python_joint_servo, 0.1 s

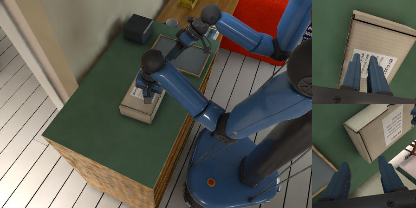R joints -11 -11 130 17 -83 31, 448 -76 143, 49 40 -77, 14 84 52, 50. L joints -13 8 113 3 -113 -71, 476 113 111, 12 -8 -99, 99 9 11, 16. Torso joints 743. Base. Camera 261 594 903, 19 -49 -85, -93 -36 0
right.servo_j([-0.196, -0.193, 2.269, 0.302, -1.452, 0.542])
right.gripper.move(0.050)
left.servo_j([-0.227, 0.137, 1.964, 0.054, -1.969, -1.239])
left.gripper.move(0.016)
torso.move(0.743)
base.move(0.000, 0.000, 0.000)

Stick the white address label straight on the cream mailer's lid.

right.servo_j([-0.196, -0.193, 2.268, 0.302, -1.452, 0.542])
left.servo_j([-0.053, 0.104, 2.046, 0.156, -1.963, -1.219])
left.gripper.move(0.050)
